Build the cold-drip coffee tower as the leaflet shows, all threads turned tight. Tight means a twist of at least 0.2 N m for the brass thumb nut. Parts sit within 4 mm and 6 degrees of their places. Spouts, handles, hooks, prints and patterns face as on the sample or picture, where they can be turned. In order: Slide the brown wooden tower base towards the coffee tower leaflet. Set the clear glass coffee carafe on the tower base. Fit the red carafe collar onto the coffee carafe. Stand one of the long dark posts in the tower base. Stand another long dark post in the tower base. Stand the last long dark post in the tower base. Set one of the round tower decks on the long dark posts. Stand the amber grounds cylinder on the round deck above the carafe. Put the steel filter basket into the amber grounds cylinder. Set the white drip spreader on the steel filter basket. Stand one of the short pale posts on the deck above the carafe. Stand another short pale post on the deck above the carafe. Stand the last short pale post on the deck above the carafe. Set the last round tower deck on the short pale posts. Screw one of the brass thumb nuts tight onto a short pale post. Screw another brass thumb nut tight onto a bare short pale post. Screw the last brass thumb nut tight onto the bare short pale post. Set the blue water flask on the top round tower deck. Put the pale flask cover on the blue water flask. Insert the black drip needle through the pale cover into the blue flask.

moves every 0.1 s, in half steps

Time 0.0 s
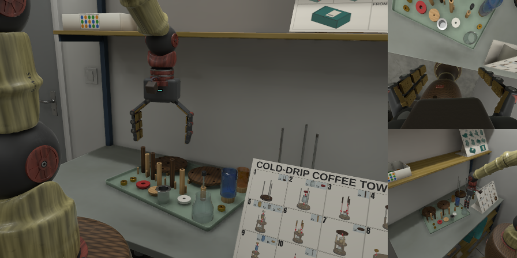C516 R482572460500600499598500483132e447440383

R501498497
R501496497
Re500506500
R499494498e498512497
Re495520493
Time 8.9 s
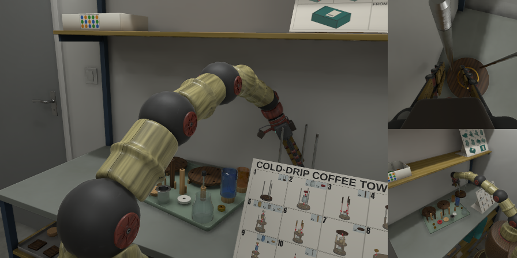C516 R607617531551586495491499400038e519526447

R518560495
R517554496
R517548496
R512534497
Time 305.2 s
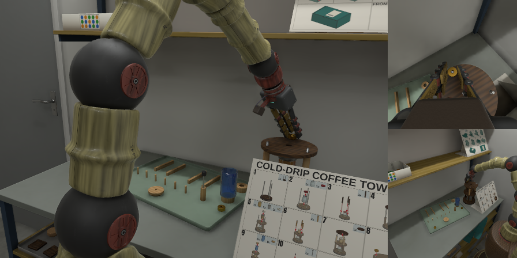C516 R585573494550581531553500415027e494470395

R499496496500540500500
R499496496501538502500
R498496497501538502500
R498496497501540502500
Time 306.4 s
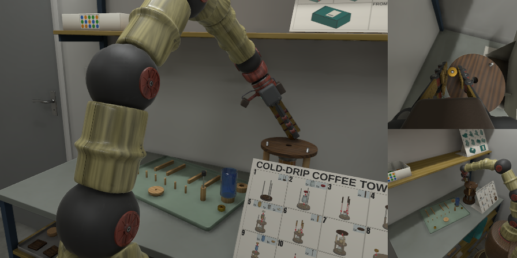C516 R585573495558581496493500400027e496478410

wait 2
R498496497500500500512
R498494497500498500500
R497494495500490500500
R497494495500482500500
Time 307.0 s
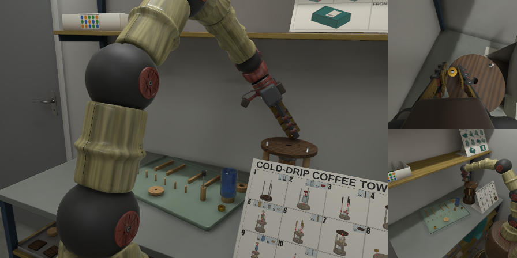C516 R585572495558581498497500400030e496477410

R497494495500468500500
R496496498500452500500
R497496499500438500500
R499496498500430500500
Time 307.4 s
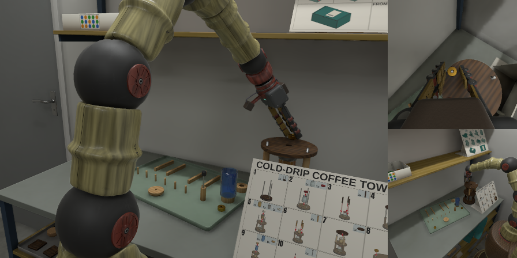C516 R585572494555581519533500405039e494473401

R499496498502434499500
R499496498502444499500
R497496499500450500500
R497496499500454500500
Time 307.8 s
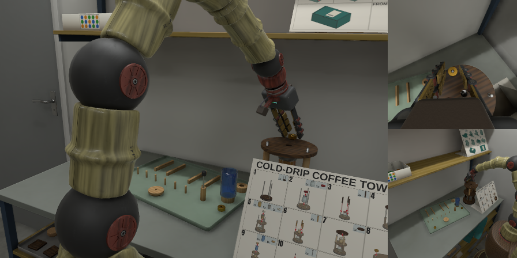C516 R585572494543581539567500426039e494469393

R499496498500456500500
R499496496500456500500
R499496498500454500500
R497496499502450499500
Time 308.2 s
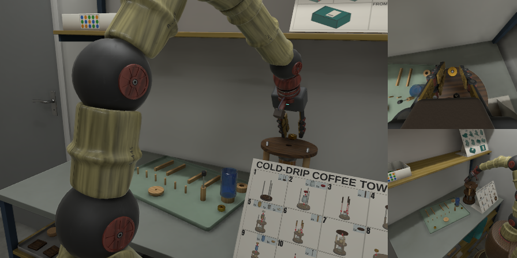C516 R585572494529581551587500450039e497469391

R497496499502444499500
R497494499502438499500
R499494498502430499500
R499496498501424497500
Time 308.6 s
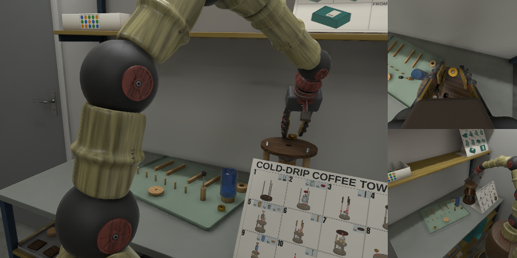C516 R585572494503581559600501494039e506473391

R502496499501422497500
R500496500500422500500
R499498498500422500500
R498500497500428500500
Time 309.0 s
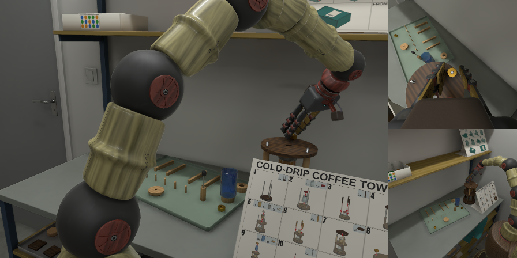C516 R586572494472581552588500547039e521483398

R498500497499440498500
R497498495500456500500
R495498496500472500500
R498496497502484499500
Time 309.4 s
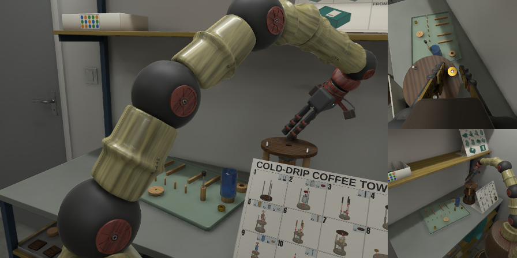C516 R586573494458581542571500570039e530491404

R496496498
hold
hold
hold
R499498498500502500485
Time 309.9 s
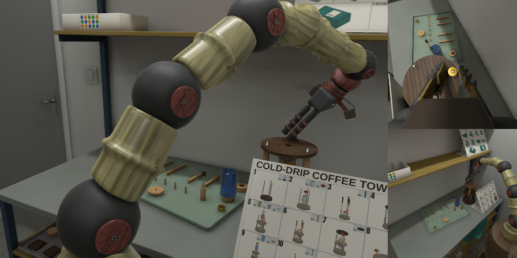C516 R586572494458581542570500571039e531492404

hold
R496496498500508500500
R496496498500514500500
R496496498500522500500
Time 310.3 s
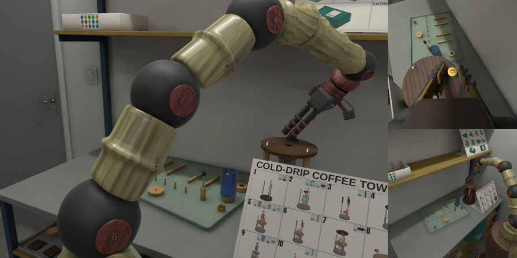C516 R586573494460581544574500567035e530490403

R496494498500528500500
R496494498500536500500
R497494499500538500500
R497496499500538500495
